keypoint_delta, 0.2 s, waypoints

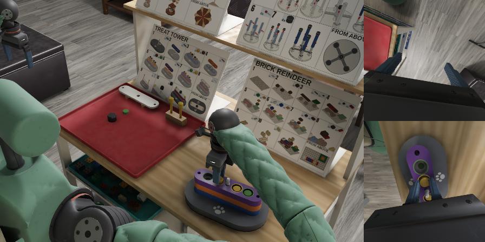R 123 878 864, 0 100 0, 49 0 87, 25. L -639 763 1384, 0 100 0, -86 0 52, 110. Camera 989, 1 61 79, 100 -1 0

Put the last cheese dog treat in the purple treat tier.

R500505498493500489507499515 L500500500500501501500501501
